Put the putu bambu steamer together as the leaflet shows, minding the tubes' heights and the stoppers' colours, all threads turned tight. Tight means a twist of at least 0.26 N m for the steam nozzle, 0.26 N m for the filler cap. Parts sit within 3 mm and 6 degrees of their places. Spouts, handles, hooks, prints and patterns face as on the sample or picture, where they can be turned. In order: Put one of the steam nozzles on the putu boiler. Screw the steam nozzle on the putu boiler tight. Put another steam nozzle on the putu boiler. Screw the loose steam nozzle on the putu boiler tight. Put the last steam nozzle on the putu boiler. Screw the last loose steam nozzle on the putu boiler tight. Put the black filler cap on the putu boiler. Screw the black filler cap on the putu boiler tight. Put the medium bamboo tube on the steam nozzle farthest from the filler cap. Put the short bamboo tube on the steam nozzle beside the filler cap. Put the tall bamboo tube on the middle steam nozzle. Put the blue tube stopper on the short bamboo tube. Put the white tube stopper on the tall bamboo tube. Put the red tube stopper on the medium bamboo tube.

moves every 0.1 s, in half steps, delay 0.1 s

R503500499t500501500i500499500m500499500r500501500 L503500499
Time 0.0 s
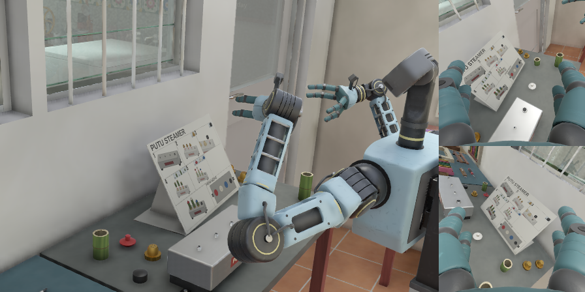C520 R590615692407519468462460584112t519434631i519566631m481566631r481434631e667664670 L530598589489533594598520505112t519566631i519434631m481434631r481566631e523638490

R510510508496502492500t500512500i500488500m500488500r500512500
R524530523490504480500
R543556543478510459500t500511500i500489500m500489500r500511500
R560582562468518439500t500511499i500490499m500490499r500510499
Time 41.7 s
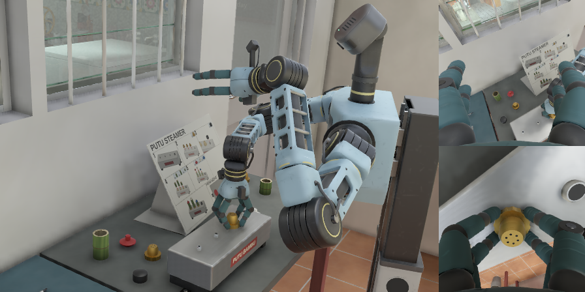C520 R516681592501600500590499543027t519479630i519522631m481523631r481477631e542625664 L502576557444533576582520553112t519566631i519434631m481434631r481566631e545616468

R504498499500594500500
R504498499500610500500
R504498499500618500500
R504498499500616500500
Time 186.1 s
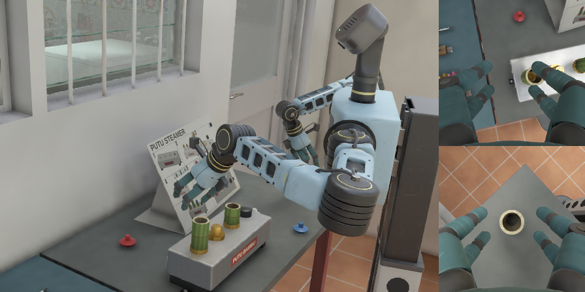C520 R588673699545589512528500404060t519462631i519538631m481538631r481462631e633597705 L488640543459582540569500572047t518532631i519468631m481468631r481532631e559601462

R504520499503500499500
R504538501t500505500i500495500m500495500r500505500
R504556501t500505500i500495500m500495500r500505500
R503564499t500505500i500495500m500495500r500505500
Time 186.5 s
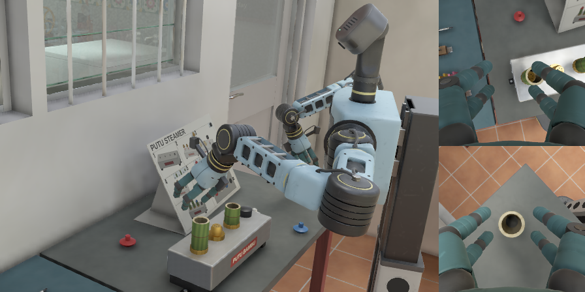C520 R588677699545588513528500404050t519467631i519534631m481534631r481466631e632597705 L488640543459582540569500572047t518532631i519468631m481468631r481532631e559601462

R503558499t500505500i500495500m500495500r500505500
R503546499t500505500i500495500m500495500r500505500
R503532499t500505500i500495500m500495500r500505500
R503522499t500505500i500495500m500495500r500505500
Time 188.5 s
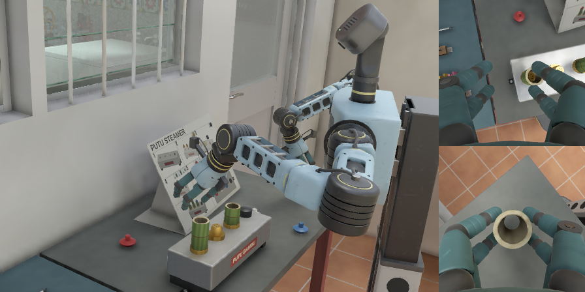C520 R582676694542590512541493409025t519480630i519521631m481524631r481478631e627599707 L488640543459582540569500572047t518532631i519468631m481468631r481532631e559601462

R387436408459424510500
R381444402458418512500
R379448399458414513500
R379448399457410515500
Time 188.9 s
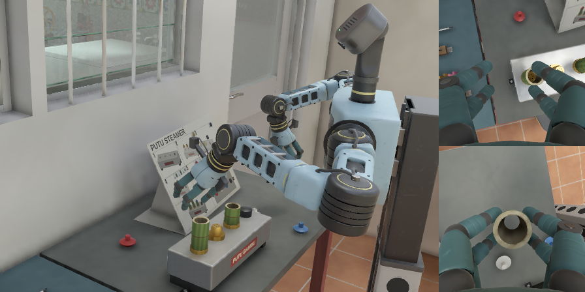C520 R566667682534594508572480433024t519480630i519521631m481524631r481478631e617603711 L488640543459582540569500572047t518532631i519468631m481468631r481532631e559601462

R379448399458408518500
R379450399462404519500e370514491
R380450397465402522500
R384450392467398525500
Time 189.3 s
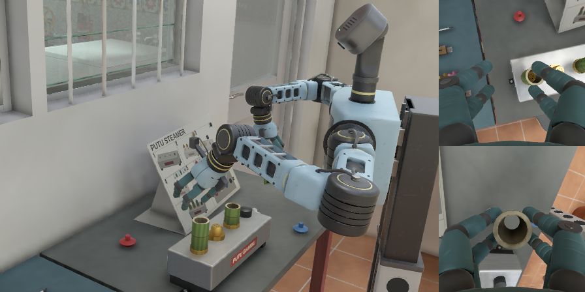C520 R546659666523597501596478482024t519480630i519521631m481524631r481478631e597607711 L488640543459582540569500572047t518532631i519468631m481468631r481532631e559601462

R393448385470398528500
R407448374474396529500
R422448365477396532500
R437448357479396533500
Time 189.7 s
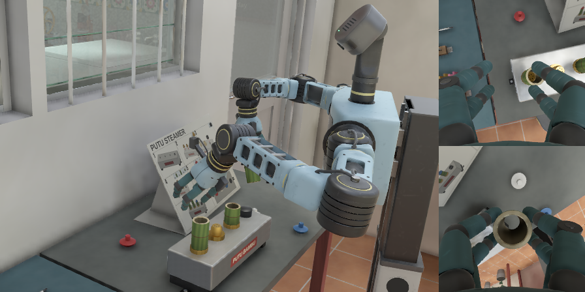C520 R527650645508600494589495546024t519480630i519521631m481524631r481478631e572608704 L488640543459582540569500572047t518532631i519468631m481468631r481532631e559602462

R450448351482396534500
R460450348486396535500
R463450345489398539500
R465450343493398540500e413478412
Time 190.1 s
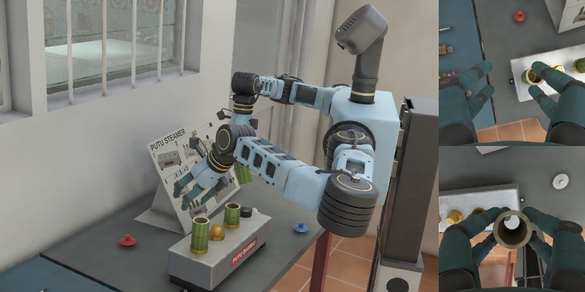C520 R518642621495599488549513586024t519480630i519521631m481524631r481478631e556607693 L488640543459582540569500572047t518532631i519468631m481468631r481532631e559602462

R465450343495402540500e419472402
R465450343500404540500
R465458345501408540500
R465470343505412542500
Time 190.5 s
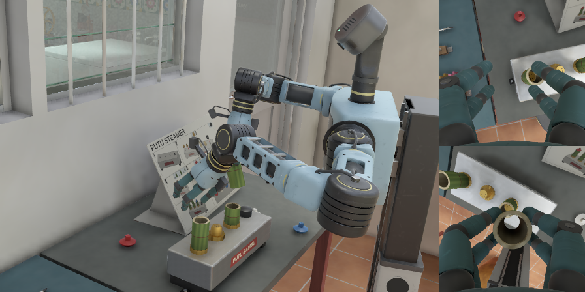C520 R511635596483597481494518598024t519480630i519521631m481524631r481478631e543602676 L488640543459582540569500572047t518532631i519468631m481468631r481532631e559602462

R468506359505416542500
R476558387508420540500
R485594424509430537500
R496600461507444530500
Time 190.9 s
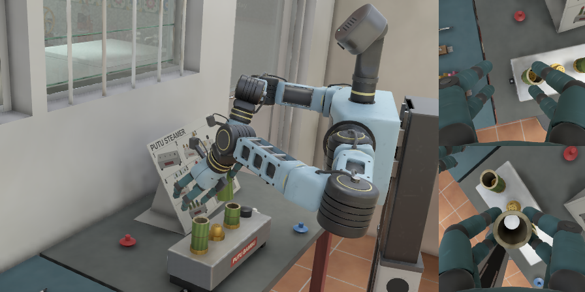C520 R506640576472593476450507586024t519480630i519521631m481524631r481478631e537602663 L488640542459582540569500572047t518532631i519468631m481468631r481532631e559602462

R501576485505462523500
R505544497
R504520499
hold
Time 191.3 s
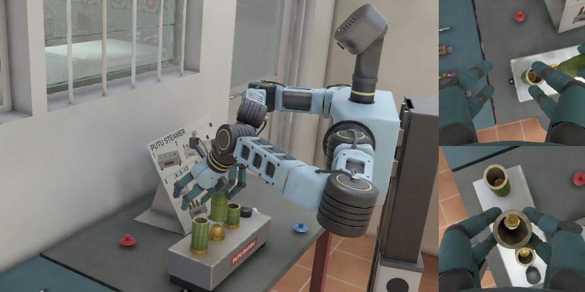C520 R506650574468591473436500577024t519480630i519521631m481524631r481478631e538606663 L488640543459582540569500572047t518532631i519468631m481468631r481532631e559602462

hold
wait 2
Rt500505499
R503498503
R503498505
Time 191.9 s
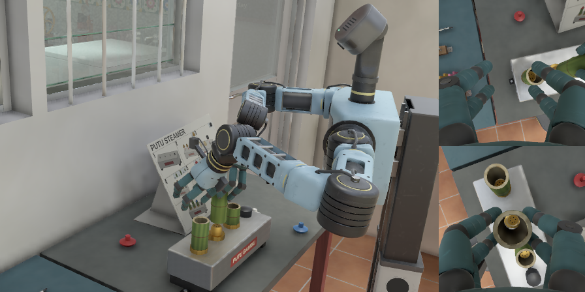C520 R506650574468591473436500577025t519480630i519521631m481524631r481478631e538607663 L488640543459582540569500572047t518532631i519468631m481468631r481532631e559602462

hold
hold
hold
R500508500
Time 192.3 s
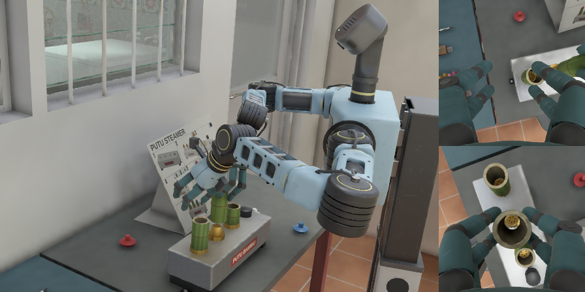C520 R506650574468591473436500577025t519480631i519521630m481523631r481477631e538607664 L488640543459582540569500572047t518532631i519468631m481468631r481532631e559602462

R500520500497500501500
R500530500
R500536500
R502538501499500502500
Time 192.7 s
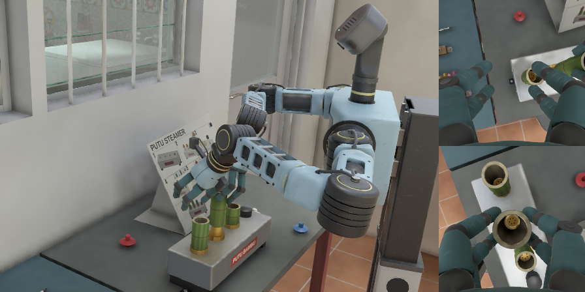C520 R505654574467590472436500577025t519480631i519521630m481523631r481477631e538609664 L488640543459582540569500572047t518532631i519468631m481468631r481532631e559602462

R502536501
R504530501
R504522501
hold
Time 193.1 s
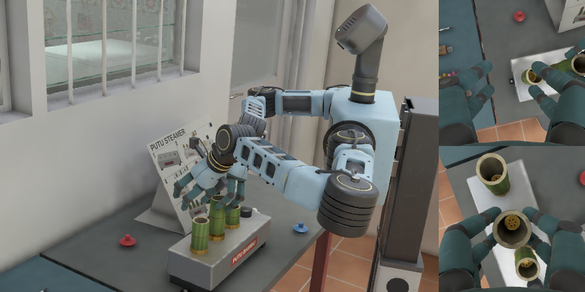C520 R505660574467590472436500577025t519480631i519521630m481523631r481477631e538611664 L488640543459582540569500572047t518532631i519468631m481468631r481532631e559602462

hold
R501500503
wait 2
R502500501500498500500t500503499i500495498m500493498r500506498 Lt500498500i500503500m500503500r500497500
Rt500500501i500501500m500501500r500501500 L502494501t500495500i500509499m500508499r500491499
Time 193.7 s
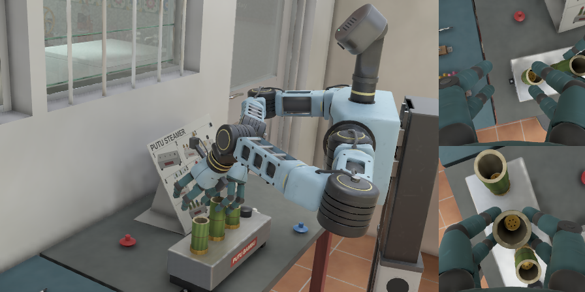C520 R505660574467590472436500577025t519480631i519520630m481523631r481477631e538611664 L488640543459582540569500572047t518532631i519468631m481468631r481532631e559602462

R504498501t500498500i500502500m500502500r500498500 L502470501496506499500t500499500i500503500m500502500r500497500
R504492501500500500500t500496500i500504500m500504500r500496500 L502440501492512499500t500495499i500508499m500507499r500493499
R501470503t500490499i500508500m500508500r500491500 L501400503488522498500t501500500i500498500m500499500r500502500
R500440506499502502500t500490500i500508500r500491500 L504370506484530497500t500500501
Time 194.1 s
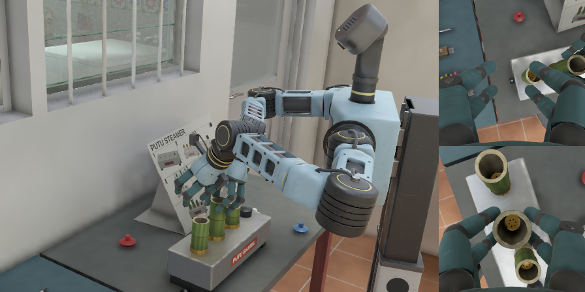C520 R505660574467590472435500576031t519477631i519524630m481527631r481474631e538611664 L488635542461583540572501570037t518528630i519475631m481474630r481525631e556601462

R496404524497502503500t500494500m500503500r500496500 L513354517482538496500t500502501m500497501
R489382547496502505500 L531362533483542494500e415466540
R478388585496502505500 L556414561483546494500e427464537
R468408618496504507500 L580476583483548494500e438472536
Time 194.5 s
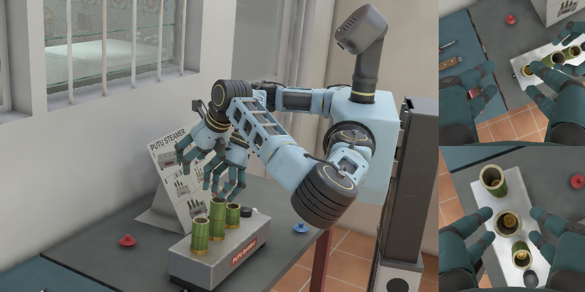C520 R504645578465589471436500577045t519469631i519530630m481531631r481469631e540604670 L490614545470587539584505554041t519529631i519472631m481471631r481528631e544597467

R459434642494504506500 L594532598485550495500e446484535
R456450654494504506500 L597564601485550493500e447494533
R453458657494504506500 L595580601488552492500
R453462657496504507500 L596584599490552492500
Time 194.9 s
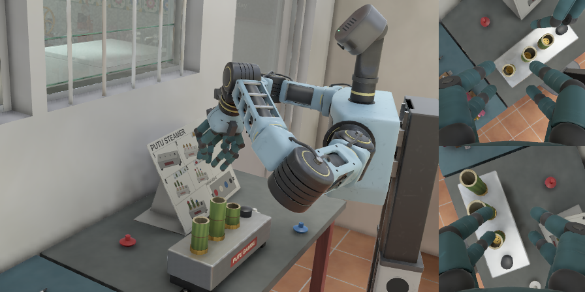C520 R497634600461587469438500578045t519469631i519531630m481531631r481469631e550603687 L504617560483591537596506528041t519529631i519472631m481471631r481528631e535595473

R453464657495504509500 L596586599492554491500
R454464658495504509500 L596586599494556492500
R454462660495504509500 L598586600497556491500
R456464654496504507500 L596586599499556491500e424520591
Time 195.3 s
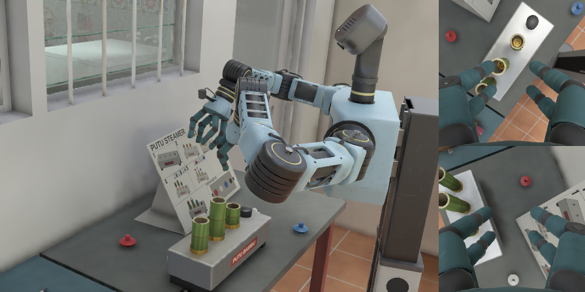C520 R489628625457584467439500579045t519469631i519531630m481531631r481469631e563604699 L519631576498594535600503499041t519529631i519472631m481471631r481528631e523596484

R461468630496504505500 L598586600501556490500e427524600
R471474600 L596586597503556491500e434528611
R485484558 L596586597506556489500
R493492527 L596586597508554490500
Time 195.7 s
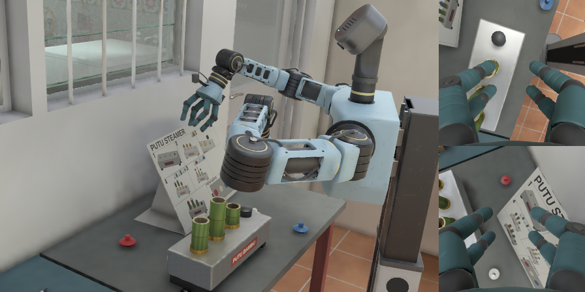C520 R483623646454582465440501580045t519469631i519531630m481531631r481469631e569604703 L535645592513594532595498468041t519529631i519472631m481471631r481528631e512600501

L596586597510554489500
L596586597512552489500
L596586597514550490500
L596586597514548490500
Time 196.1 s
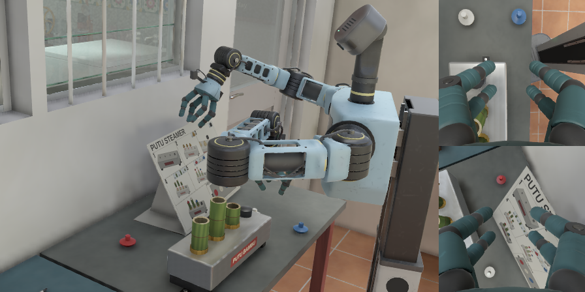C520 R483623648454582466440500580045t519469631i519531630m481531631r481469631e570604703 L550659607528591530581494441041t519529631i519472631m481471631r481528631e507609522

R503498499499500502500 L598586598516546490500
L596586597518544489500
L596586597518542489500
L593584594518538491500
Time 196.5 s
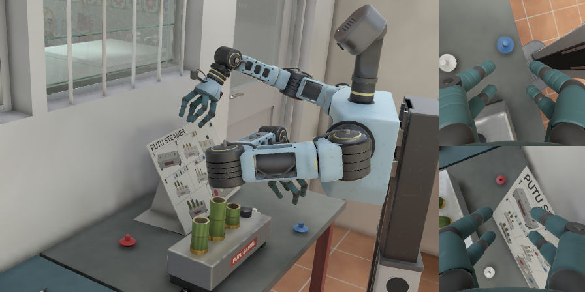C520 R483623648454582466441500580045t519469631i519531630m481531631r481469631e570604703 L563671621539588527565495424041t519529631i519472631m481471631r481528631e509618538

L581572579517532493500
L564556561515524494500
L539534536
hold
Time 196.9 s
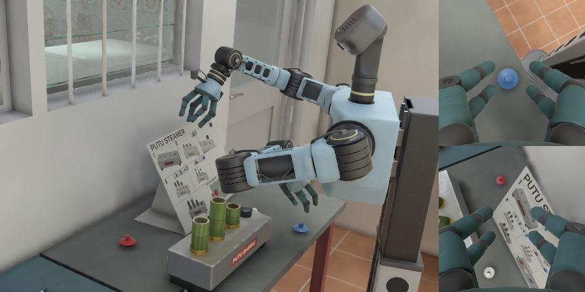C520 R483623648454582466441500580045t519469631i519531630m481531631r481469631e570604703 L578684636549583526548499412041t519529631i519472631m481471631r481528631e517629554

hold
hold
L503500499
hold
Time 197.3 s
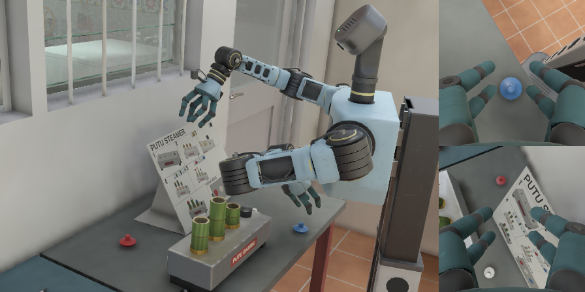C520 R483623648454582466440500580045t519469631i519531630m481531631r481469631e570604703 L579685637550582526547500412041t519529631i519472631m481471631r481528631e517630555

hold
hold
R503498492
L499500496
hold
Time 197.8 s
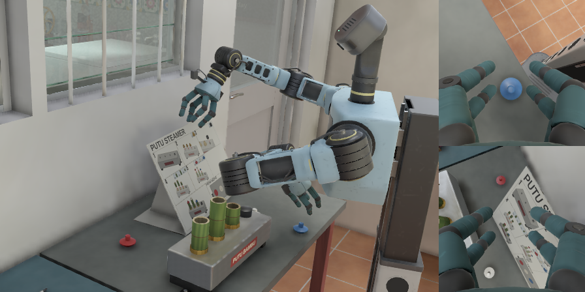C520 R483623648454582466441500580045t519469631i519531630m481531631r481469631e570604703 L579685637550582526547500412041t519529631i519472631m481471631r481528631e517630555

hold
R501500496
hold
hold
L500516500t500494500i500504501m500505500r500496501
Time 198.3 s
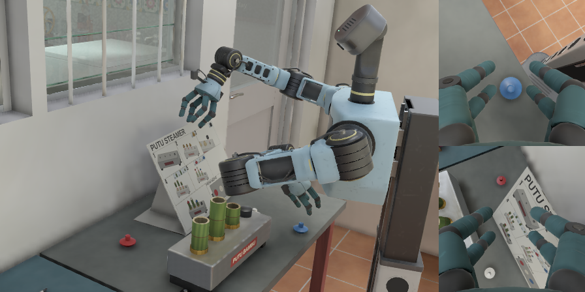C520 R483623647454582466440500580045t519469631i519531630m481531631r481469631e570604703 L579685637550582526547500412041t519529631i519472631m481471631r481528631e517630555

L500536500
L500554500t500494500i500505500m500505500r500495500
L498562499t500494500i500506500m500506500r500495500
L501556498t500494500i500506500m500505500r500494500
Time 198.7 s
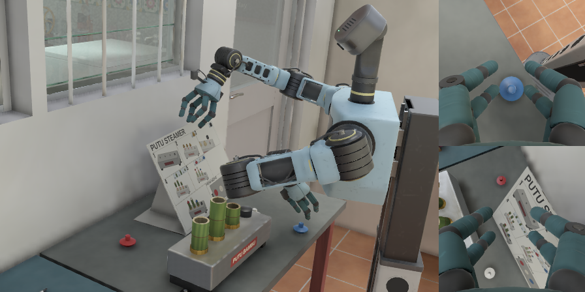C520 R483623647454582466440500580045t519469631i519531630m481531631r481469631e570604703 L579691637550582526547500412031t519523631i519476631m481476631r481524631e518632555

L501546498t500494500i500506500m500505500r500495500
L501532498t500494500i500506500m500505500r500495500
L501520498t500494500i500506500m500505500r500495500
L501512496t500494500i500506500m500505500r500495500
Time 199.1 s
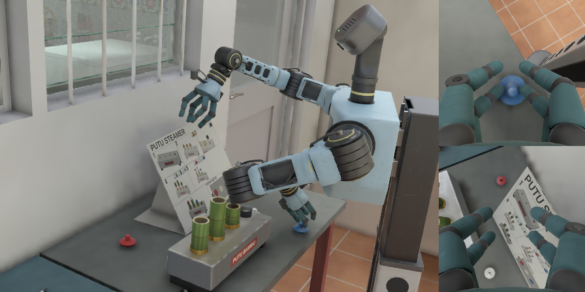C520 R483623647454582466440500580045t519469631i519531630m481531631r481469631e570604703 L579698637550582526547500412016t519515631i519483631m481482631r481518631e520635555

Lt500494500i500506500m500505500r500495500
Lt500494500i500506500m500505500r500495500
Lt500494500i500506500m500501500r500497500
Lt500495500i500506500r500500499
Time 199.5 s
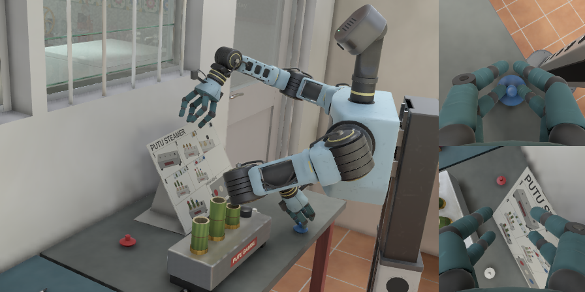C520 R483623647454582466440500580045t519469631i519531630m481531631r481469631e570604703 L579699637550582526547500412002t519508631i519489631m481485632r481514632e521636555

Lt500498499m500502499r500498499
L503484499t500497498i500505497m500508497r500492497
L503458499r500492498
L499422496499494502500m500507498r500493498
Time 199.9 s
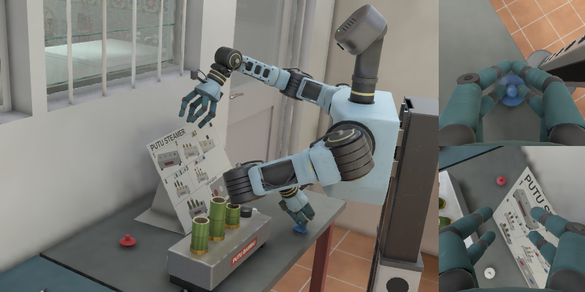C520 R483623647454582466440500580045t519469631i519531630m481531631r481469631e570604703 L579698637550582526547500412000t519506631i519493631m481486631r481514631e521636555

L492390491497484503500
L475372479496474505500
L452372461496466505500
L426388442497462503500
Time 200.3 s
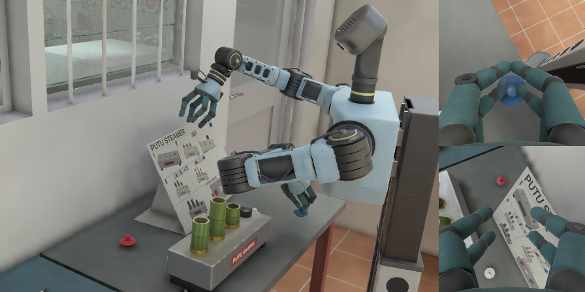C520 R483623647454582466440500580045t519469631i519531630m481531631r481469631e570604703 L576682636546584530555500416000t519505631i519492630m481486631r481513631e516628553

R501498496 L404408426497460503500
L391426416497458501500
L384438411497456501500
L382444411499454502500
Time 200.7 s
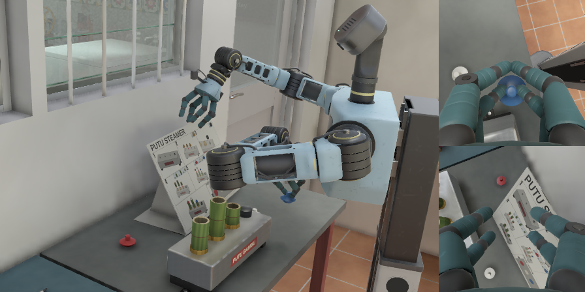C520 R483623647454582466440500580045t519469631i519531630m481531631r481469631e570604703 L558665623535585539574500433000t519505631i519492630m481486631r481513631e508617532

L382446411500454500500t500498499i500503499
L382446411500456500500
L380448410503458499500
L378450409503460499500e543466371
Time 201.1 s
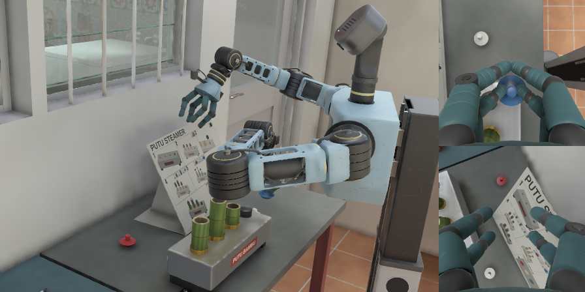C520 R483623647454582465440500580045t519469631i519531630m481531631r481469631e570604703 L541658611526585547587501451000t519505631i519492631m481486631r481513631e509613514

L378456409505460497500
L392472420505466497500
L421500440505472497500
L451518463503482499500
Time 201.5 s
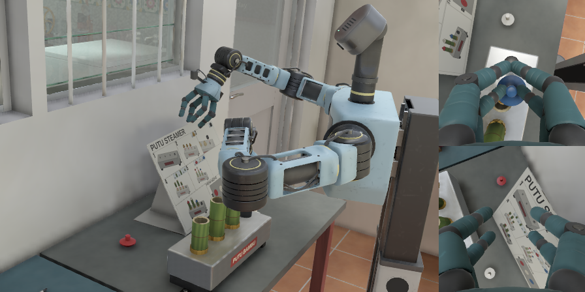C520 R483623647454582466440500580045t519469631i519531630m481531631r481469631e570604703 L522651598517583554595501470000t519505630i519492631m481486631r481513631e516608494

L477520482
hold
hold
hold
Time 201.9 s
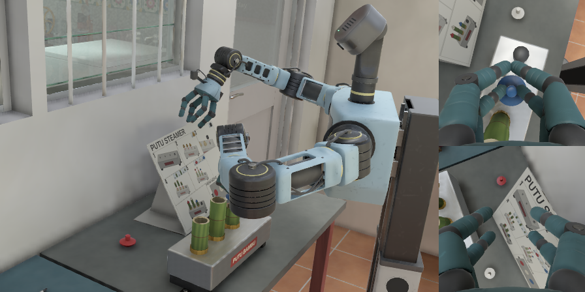C520 R483623647454582466440500580045t519469631i519531630m481531631r481469631e570604703 L518654595514582555597500475000t519505630i519492631m481486631r481513631e519609489

hold
L502510501498500499500
L501520503
L501526503497500501500t500499499
L502526501
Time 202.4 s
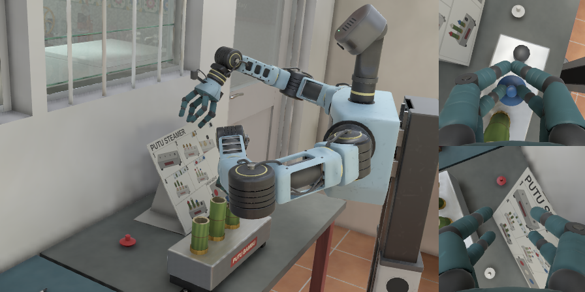C520 R483623647454582466440500580045t519469631i519531630m481531631r481469631e570604703 L518656595514583554597500475000t519505630i519492631m481486631r481513631e519610489

L502524501
L503522499
L503520499
L503520499
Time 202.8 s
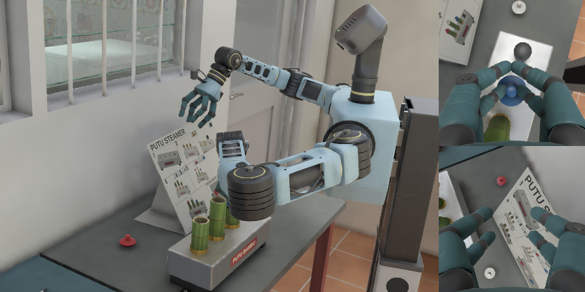C520 R483623647454582466440500580045t519469631i519531630m481531631r481469631e570604703 L518660595513583554597500475000t519506630i519492631m481486631r481513631e519611490

L502522501t500497500i500504499
L502520501
L502518501t500497499
Li500504498
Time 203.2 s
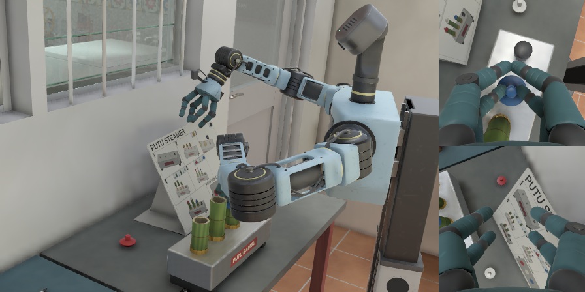C520 R483623647453582466440500580045t519469631i519531630m481531631r481469631e570604703 L518661595513583554597501475000t519505631i519492631m481486631r481513631e519612490

L500514500
L500508500t500498499
L500504500i500503498
L502500501501500498500
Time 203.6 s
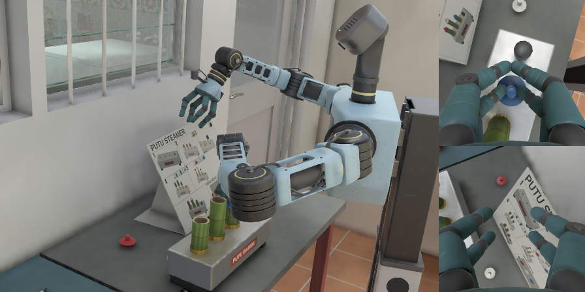C520 R483623647454582466441500580045t519469631i519531630m481531631r481469631e570604703 L518661595513583554597501475000t519505631i519492631m481486631r481513631e519612490

L503500499
L503500499t500499499
hold
hold
L503500499500498500500t500501500i500501499m500505498r500496498
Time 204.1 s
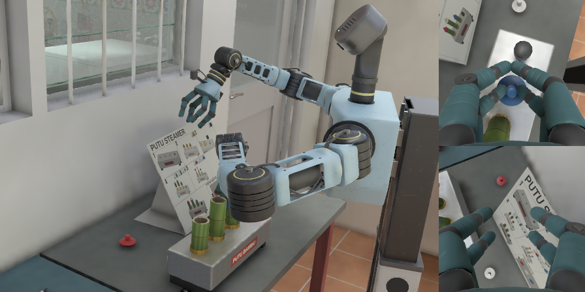C520 R483623647454582466440500580045t519469631i519531630m481531631r481469631e570604703 L518661595514583554597500475000t519506630i519492630m481486631r481513631e519612490

Lt500510501i500492500m500497499r500504499
Lt500519501i500483501m500488500r500512500
L502494501t500521500i500480501m500486500r500515500
L502472501m500488500
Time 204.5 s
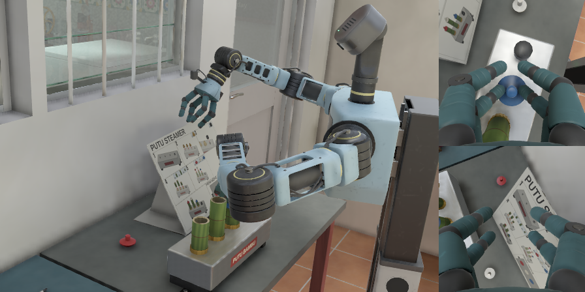C520 R483623647454582466440500580045t519469631i519531630m481531631r481469631e570604703 L518661595513583554597500476026t519522631i519479631m481478631r481522631e519612490

L506452508t500507500
L515454537500496500500
L527474570500490500500r500501500e459488567
L535506598502484501500
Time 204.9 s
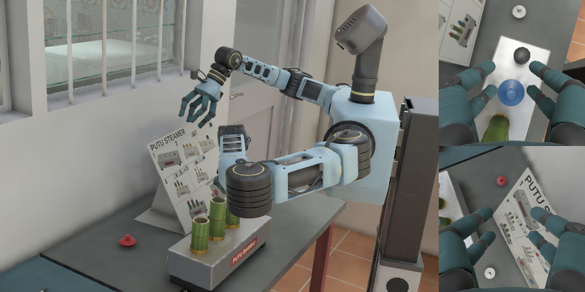C520 R483623647454582466441500580045t519469631i519531630m481531631r481469631e570604703 L519655598513583554597500477041t519529631i519471631m481471631r481529631e518610491

L539534612502480501500
L543554617502478501500
L545564618504476501500
L547568621504474501500
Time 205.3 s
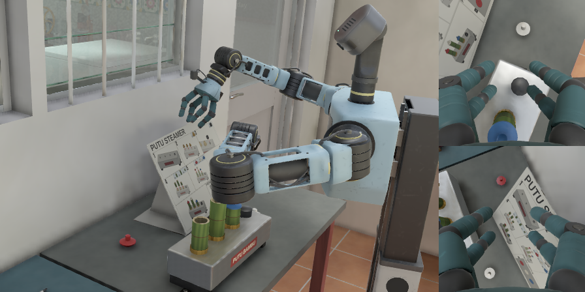C520 R483623647454582466441500580045t519469631i519531630m481531631r481469631e570604703 L525662618506583555599500489042t519529631i519471631m481471631r481529631e509613513

L548570623506472502500
L548572623506472502500
L547572625506474502500
L547572625508474501500
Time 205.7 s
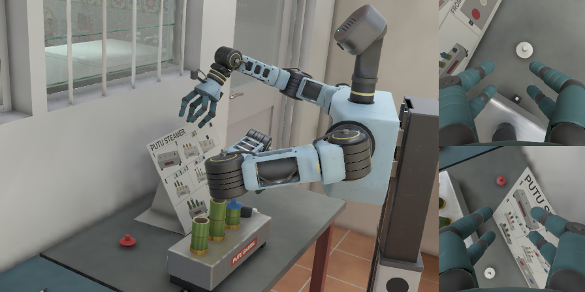C520 R483623647454582466441500580045t519469631i519531630m481531631r481469631e570604703 L532673638498582557600500504042t519529631i519471631m481471631r481529631e509622535

L547570621508476501500
L540560602506480502500
L532546576506486502500
L519526544
